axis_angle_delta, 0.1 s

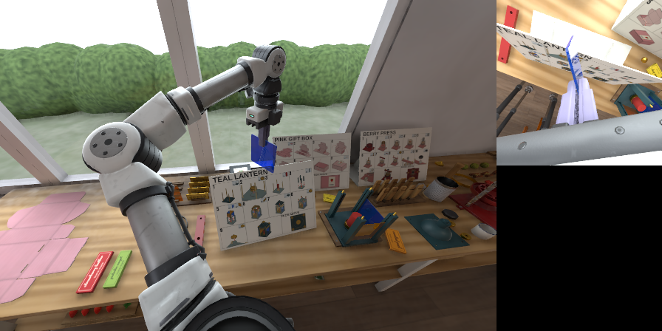R 713 -116 395, 2 -1 -100, 62 -78 2, 2. Base. Head -7 39. Camera 255 -10 674, 77 -9 -63, -12 -99 0

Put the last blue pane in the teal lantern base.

position: -2.0 -5.3 0.0; rotation: 0.00 0.00 -1.00 6.0; gripper: 0.0
base: 0.0 0.0 0.0
head: -0.1 0.0
